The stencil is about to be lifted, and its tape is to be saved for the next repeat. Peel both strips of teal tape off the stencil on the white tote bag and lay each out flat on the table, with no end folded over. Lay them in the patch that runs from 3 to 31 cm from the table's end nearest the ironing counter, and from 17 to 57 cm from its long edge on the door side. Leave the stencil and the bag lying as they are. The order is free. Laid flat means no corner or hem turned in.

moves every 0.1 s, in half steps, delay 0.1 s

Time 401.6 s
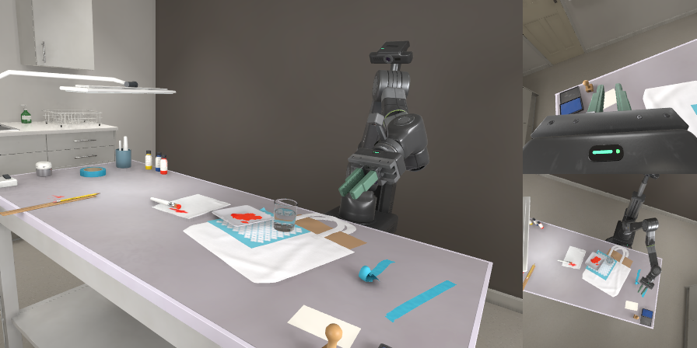C514 R548549424436549441440516578020e601490544

R546482472465466477500
R563494473475460473500
R577504475485452474500
R583512475496446478500
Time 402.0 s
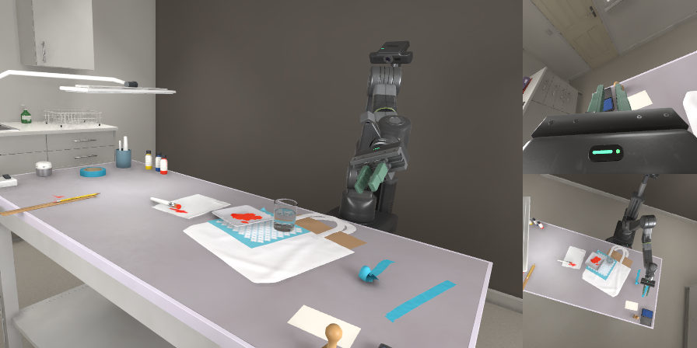C514 R559546417462541417428543554020e597488548

R585516474505444485500
R583518473509440492500
R577520480513438500500
R571522488513438506500
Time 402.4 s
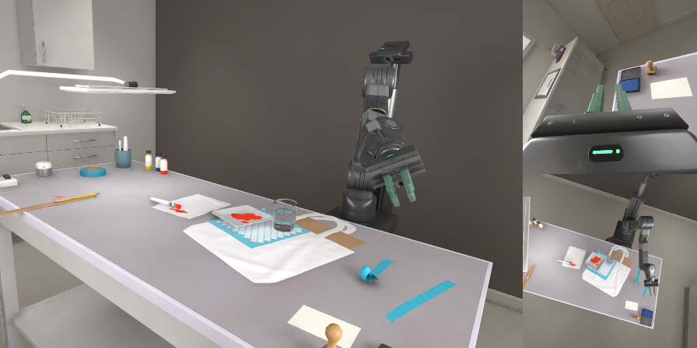C514 R576550411502546411416549523020e592491544

R559528499516438509500
R549534511518440510500
R535540523520442510500
R523544534522446511500
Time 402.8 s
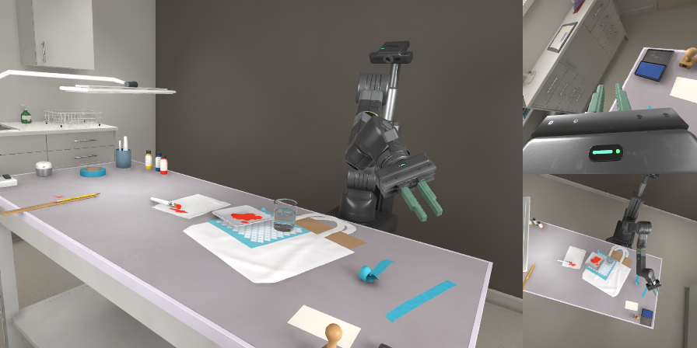C514 R588557410535558426410542491020e587497538

R510544543524450511500
R499544550526454510500
R489542555527458508500
R483540557527462508500
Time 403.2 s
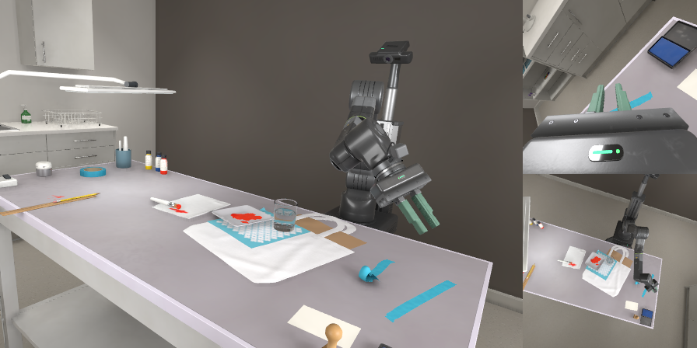C514 R590567420551572454414540468020e581503532

R476534558527464508500
R474530557527468508500
R471524556527474506500
R469518553525478506500
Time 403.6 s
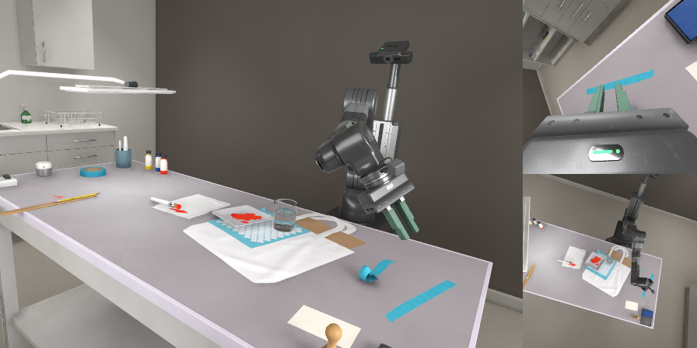C514 R585575432555582482421543456020e576509528

R469516547524480505500
R473512542520482504500
R476508537518486503500
R480504532516490503500
